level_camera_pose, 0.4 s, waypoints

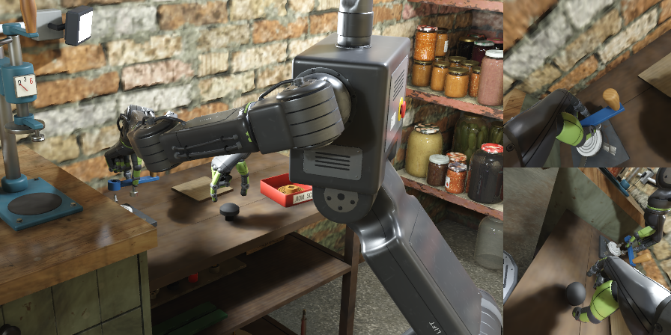R -54 677 1509, 0 100 0, -88 0 -47, 46, tips 15 5 124, 15 88 125, 6 43 75, -10 40 66, -22 39 59. L -306 634 1504, 5 100 5, 65 1 -76, 6, tips 15 -32 124, 15 -62 125, 7 -45 63, -10 -43 56, -22 -42 51. Base. Camera 750, 0 37 93, 100 -1 0
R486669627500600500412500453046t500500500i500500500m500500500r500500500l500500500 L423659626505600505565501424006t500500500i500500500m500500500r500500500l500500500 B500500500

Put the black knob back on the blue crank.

Rt500499500r500500499 L423659626505600505565501424000t505463481i509543474l501501501
